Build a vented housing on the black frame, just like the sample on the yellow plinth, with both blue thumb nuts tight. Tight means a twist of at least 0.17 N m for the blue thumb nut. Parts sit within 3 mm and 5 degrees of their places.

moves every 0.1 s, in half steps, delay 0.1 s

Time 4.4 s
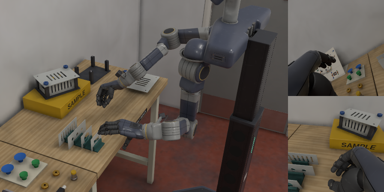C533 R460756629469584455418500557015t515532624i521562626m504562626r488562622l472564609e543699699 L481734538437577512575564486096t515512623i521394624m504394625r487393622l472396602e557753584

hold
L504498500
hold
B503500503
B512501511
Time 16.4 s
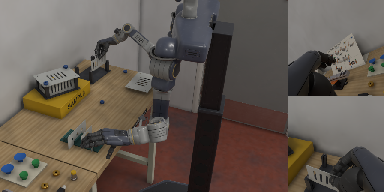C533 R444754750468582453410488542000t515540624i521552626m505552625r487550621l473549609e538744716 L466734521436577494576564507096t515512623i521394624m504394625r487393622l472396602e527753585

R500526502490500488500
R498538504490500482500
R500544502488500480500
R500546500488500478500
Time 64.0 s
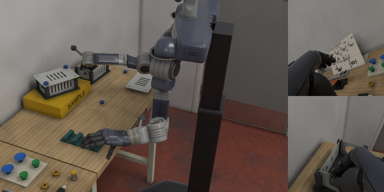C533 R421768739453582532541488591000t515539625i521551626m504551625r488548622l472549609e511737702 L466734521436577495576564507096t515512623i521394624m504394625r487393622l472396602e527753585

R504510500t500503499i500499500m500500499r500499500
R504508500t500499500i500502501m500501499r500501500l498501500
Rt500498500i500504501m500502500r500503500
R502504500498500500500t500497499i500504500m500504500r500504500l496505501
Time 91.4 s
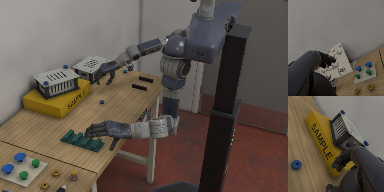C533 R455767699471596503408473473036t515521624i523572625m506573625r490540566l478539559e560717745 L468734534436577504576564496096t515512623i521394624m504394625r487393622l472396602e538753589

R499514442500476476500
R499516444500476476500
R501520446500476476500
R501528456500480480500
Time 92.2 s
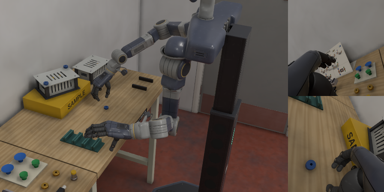C533 R455778678500600500416500446036t515521624i523572625m506573625r490540566l478539559e536703739 L468734534436577504577564496096t515512623i521394624m504394625r487393622l472396602e538754588

hold
R504498498
R517486468500492500500
R535476437500484500500e488486496
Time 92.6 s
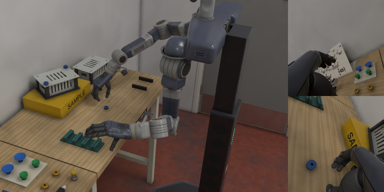C533 R455778678500600500416500446036t515521624i523572625m506573625r490540566l478539559e536703739 L468734534436577504576564496096t515512623i521394624m504394625r487393622l472396602e538754588

R535492437500486500500e486494490
R525516458500490500500e490510486
R514516478
R504506494
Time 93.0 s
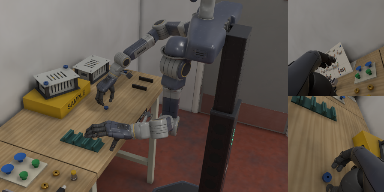C533 R462778666500600500422500437036t515521624i523572625m506573625r490540566l478539559e533703737 L468734534436577504576564496096t515512623i521394624m504394625r487393622l472396602e538753588

R502500500
hold
hold
R502510500
R502522500
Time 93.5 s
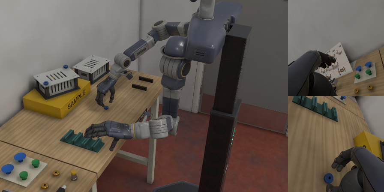C533 R462778666500600500422500437036t515521624i523572625m506573625r490540566l478539559e533703737 L468734534436577504577564496096t515512623i521394624m504394625r487393622l472396602e538753589

R502528500
R502526500t500503500i500498500m500497500
R502516502t500504500i500496500m500495500
Rt500504500
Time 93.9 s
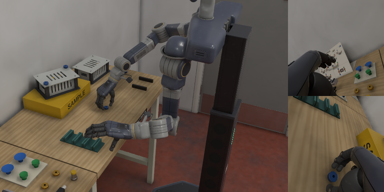C533 R462784666500600500422500437036t515522624i523572625m506572625r490540566l478539559e534707735 L468734534436577504577564496096t515512623i521394624m504394625r487393622l472396602e538753589

R502498500500502500500t500504500i500496500m500495500
R502498500500504500500t500503500i500496500m500495500
Rt500503500i500496500
R504498500500502500500t500503500i500496500m500495500
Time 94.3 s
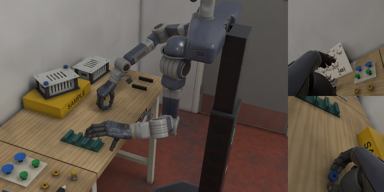C533 R462784666500600500421500438025t515526624i523567625m506566625r490540566l478539559e534707735 L468734534436577504577564496096t515512623i521394624m504394625r487393622l472396602e538753589

R502498500t500503500i500496500m500495500
Rt500501500i500496500m500495500
Rt500499500i500496500m500501500
Rt500505499i500499500m500498499
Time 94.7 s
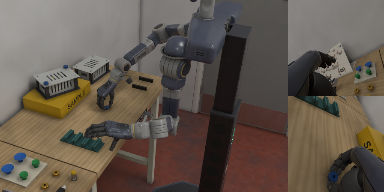C533 R462784666500600500421500439020t515528624i523563625m506562626r490540566l478539559e534707735 L468734534436577504577564496096t515512623i521394624m504394625r487393622l472396602e538753589

R504496502t500511497i500498499m500496498r500500497l501500498
R508472522e510480520
R511446548500502502500r500500497l501501497e525462540
R515446574t500509498i499495499m499494498r500500497
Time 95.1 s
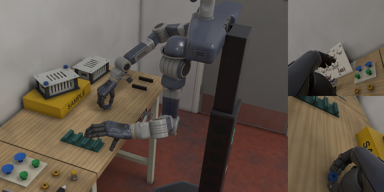C533 R462782667500600500421500439018t516529624i524563625m507562625r490540564l479539558e535705737 L468734534436577504577564496096t515512623i521394624m504394625r487393622l472396602e538753589

R521462592t500509498r500500497l501500498
R524472598500502498500t501511497i499494498m500493497r500500497l500500498
R522474600t501513497r500500497l500500498e561484537
R522472598l500500498e558486531
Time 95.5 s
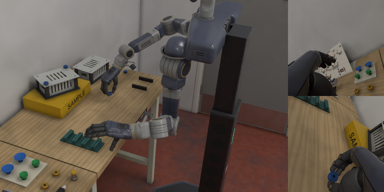C533 R466773686500600500420500441017t516529624i524562625m506561625r490540561l479540555e546700747 L468734534436577504576564496096t515512623i521394624m504394625r487393622l472396602e538754588

R520472598500502500500r500501497l500501498e560490527
R520474598l500501498e556496521
R522474598e550500515
R522474598r499501499l500501498e546500511
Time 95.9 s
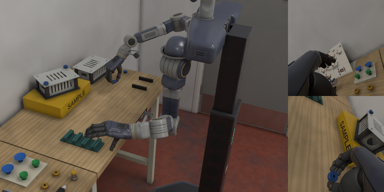C533 R470767708500600500419500441017t516529624i524562625m507561625r490541558l479541553e560697754 L468734534436577504576564496096t515512623i521394624m504394625r487393622l472396602e538753588

R522472598500502500500e540496509
R520472598e532494507
R520474598r500501499e526494506
R522474598e520494504
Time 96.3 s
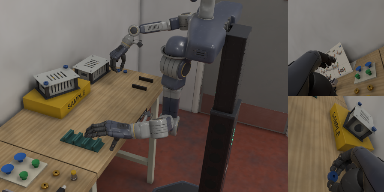C533 R474762728500600500418500442017t516529624i524562625m507561625r490542557l478542551e569697756 L468734534436577504576564495096t515512623i521394624m504394625r487393622l472396602e538753589

R522474598500502500500e512492504
R519474592
R517476580
R511486548
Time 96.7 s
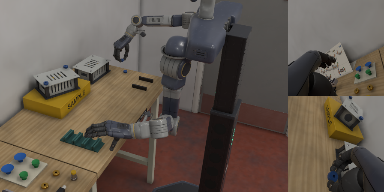C533 R478755752499600499418499443017t516529624i524562625m507561625r490542556l478542551e573696757 L468734534436577504576564495096t515512623i521394624m504394625r487393622l472396602e538753589

R504496514
R502498498
hold
hold
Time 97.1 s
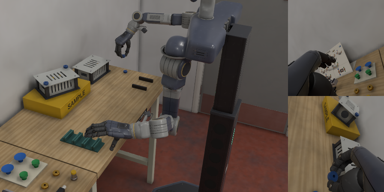C533 R479754759499600499418499443017t516529624i524562625m507561625r490542556l478542551e573695757 L468734535436577504576564495096t515512623i521394624m504394625r487393622l472396602e538753589

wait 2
R500498498
hold
R502498498500502500500
hold
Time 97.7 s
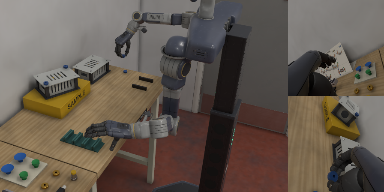C533 R479754758500600500418500443017t516529624i524562625m507561625r490542556l478542551e573695757 L468734534436577504576564495096t515512623i521394624m504394625r487393622l472396602e538753589

R502500498
B502500500
B510500500
B521499500
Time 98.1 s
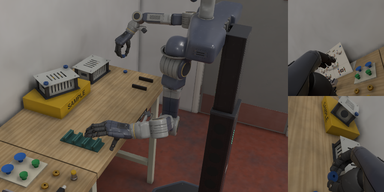C533 R479754758500600500417500444017t516529624i524562625m507561625r490542556l478542551e573695757 L468734534436577504576564496096t515512623i521394624m504394625r487393622l472396602e538753589

B531498501
B540498501
B547498501
B552498500
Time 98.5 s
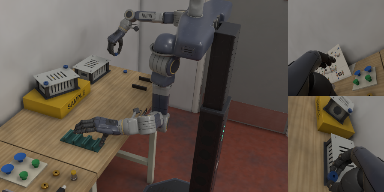C533 R465754765499600500418499443017t516529624i524562625m507561625r490542556l478542551e561695763 L454734541436576504576564496096t515512623i521394624m504394625r487393622l472396602e526753594

R500498498 B553497501
B552497501
B548498501
B542498500
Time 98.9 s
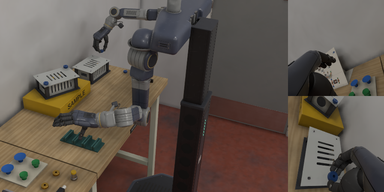C533 R443754775500600500418500443017t516529624i524562625m507561625r490542556l478542551e540695773 L433734551436577504577564496096t515512623i521394624m504394625r487393622l472396602e506753604

B533498500
B523499501
B513500501
hold
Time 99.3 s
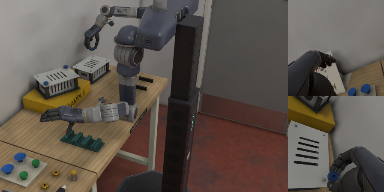C533 R431754780500600499418500443017t516529624i524562625m507561625r490542556l478542551e526695779 L421734557436577503577564496096t515512623i521394624m504394625r487393622l472396602e492753610

hold
hold
hold
hold
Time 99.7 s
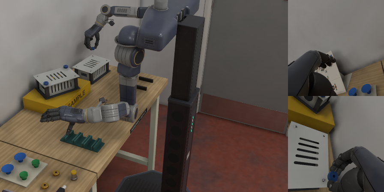C533 R431753780500600500418499443017t516529624i524562625m507561625r490542556l478542551e525695780 L422734556436576503576564496096t515512623i521394624m504394625r487393622l472396602e491753611

hold
hold
hold
Rt499513496m499494498r500501500
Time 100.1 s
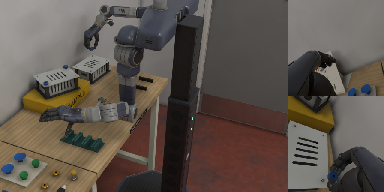C533 R431754780500600500418500443017t516529624i524562625m507561625r490542556l478542551e525695780 L421734556436577503577564496096t515512623i521394624m504394625r487393622l472396602e491753611

hold
R500500498500492500500
R500502498500478500500
R502502498500470500500
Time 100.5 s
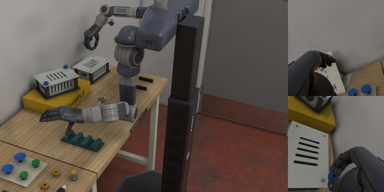C533 R431754780500600500421500439017t515530624i524562625m506562626r490543556l478542551e524695779 L421734556436577503576564496096t515512623i521394624m504394625r487393622l472396602e491753611

R504502498500468500500
R504502498500466500500
R502502498500466500500
R502512500502470500500
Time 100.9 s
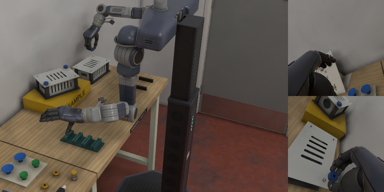C533 R431755780500600499439499421017t515530624i524562625m506562626r490543556l478542551e517696778 L421734556436577503577564496096t515512623i521394624m504394625r487393622l472396602e491753611

R502528500502478500500e466502491
R502530498500476498500
R502514498500466500500
R502502498500468500500
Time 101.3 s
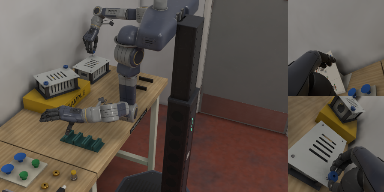C533 R431760780500600500456500410017t515530624i524562625m506562626r490543556l478542551e509697775 L421734556436577503577564496096t515512623i521394624m504394625r487393622l472396602e491753611

R502498498500484500500t501512497m500493497
hold
hold
hold
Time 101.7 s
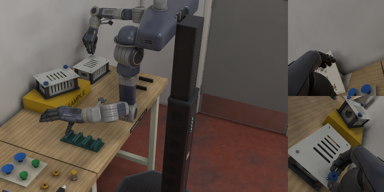C533 R431760780500600499467499406017t515530624i524562625m506561625r490543556l478542551e503696773 L421734556436577503577564496096t515512623i521394624m504394625r487393622l472396602e491753611

hold
R500508498
R500518498
R500518498
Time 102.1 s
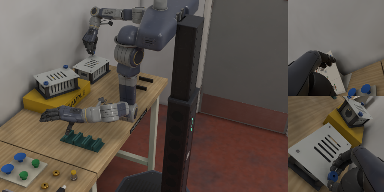C533 R431762780500600500467500406017t515530624i524562625m506561625r490543556l478542551e503697773 L421734556436577503577564496096t515512623i521394624m504394625r487393622l472396602e491753611

R502510498502506500500
R502504498502538500500
R504500500500574500500e596512528
R504500500500594500500
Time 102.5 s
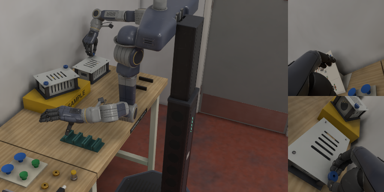C533 R431764780501600501448501414017t515530624i524562625m506561625r490543556l478542551e507699774 L421734556436577504577564496096t515512623i521394624m504394625r487393622l472396602e491753611

R504500500500602500500e602496520
R502498500500592502500e578474517
R502500500500576502500
R502500500500566500500
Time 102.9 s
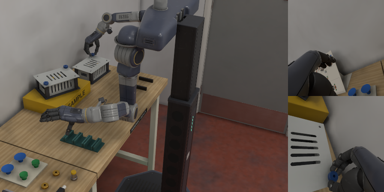C533 R431764780501600500405501468017t515530624i524562625m506562625r490543556l478542551e528697779 L421734556436577503576564496096t515512623i521394624m504394625r487393622l472396602e491753611

R504500500500562500500e504440512
R504500498500558500500e496450508
R504500498500556500500e500486502
R504500498500556500500e502528496
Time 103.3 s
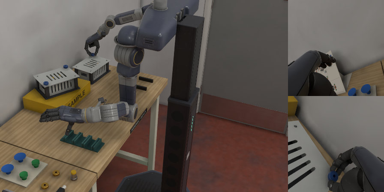C533 R431764780500600500401500513017t515530624i524562625m506562625r490543556l478542551e531687781 L421734556436577503577564496096t515512623i521394624m504394625r487393622l472396602e491753611

R502500496500560500500e502568488
R502500498500578500500e488598476
R502500500500594500500
R502500500500604498500
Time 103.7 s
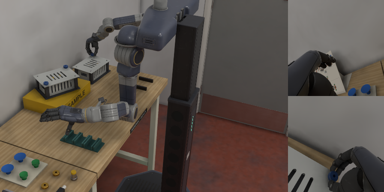C533 R431764780500600499421500561017t515530624i524562625m506562625r490543556l478542551e531700779 L421734556436577503577564496096t515512623i521394624m504394625r487393622l472396602e491753611

R502500498502608498500e410530475
R502500498502610498500t503512496i498494498
R502500498500604498500e401516464
R504500498500564498500
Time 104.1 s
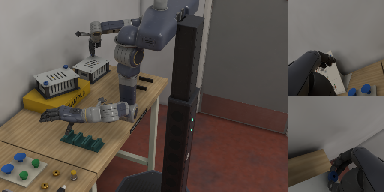C533 R431764780499600500489500599017t515530624i523562625m506561625r490543556l478542551e514708773 L421734556436577503577564496096t515512623i521394624m504394625r487393622l472396602e491753611

R504498498500522498500
R504498498500506498500
R504500498
Rt501510498i499495499m500495498
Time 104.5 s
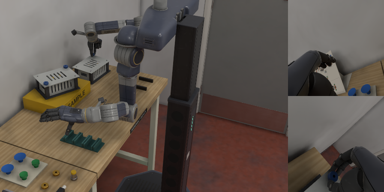C533 R431764780500600500508500600017t516530624i523562625m506561625r490543556l478542551e506709770 L421734556436577503577564496096t515512623i521394624m504394625r487393622l472396602e491753611

Rt500506499i500497500m500497499
R500498498500498500500t500502500i500499500m500499500
Rt500499500i500500499m500501500
R500498498498496500500t500498500i500502500m500502500
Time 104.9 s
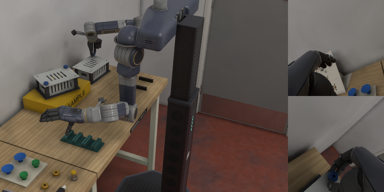C533 R431764780500600501508500600018t516529624i523563625m506562626r490543556l478542551e506709770 L421734556436577503577564496096t515512623i521394624m504394625r487393622l472396602e491753611

R500498498498488500500i500502500
R500498498500454500500
R502500498500414500500e576488531
R504500500500396500500m500500499
